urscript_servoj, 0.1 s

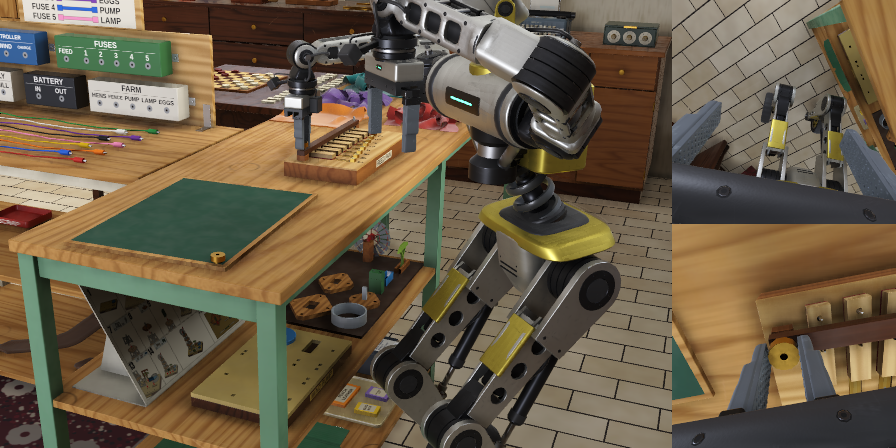R joints 76 116 -80 114 -86 85 41, 226 -528 845, 0 0 -100, -68 -73 0, 26. L joints 125 46 -89 114 123 -103 72, 333 161 1041, 0 0 -100, 0 -100 0, 110. Torso joints 292. Base. Camera 905 1311 1371, -36 -86 -35, -92 38 1
servoj([1.3329, 2.0317, -1.3994, 1.9879, -1.4927, 1.4880, 0.7149]) # right
rq_move(195) # right
servoj([2.1746, 0.7945, -1.5456, 1.9834, 2.1528, -1.8028, 1.2640]) # left
rq_move(0) # left
set_torso([0.292])
set_base([0.000, 0.000, 0.0000])

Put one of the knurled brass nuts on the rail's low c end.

servoj([1.3251, 2.0310, -1.4026, 1.9878, -1.4943, 1.4782, 1.1950]) # right
rq_move(255) # right
servoj([2.1755, 0.7914, -1.5454, 1.9803, 2.1539, -1.8043, 1.2644]) # left
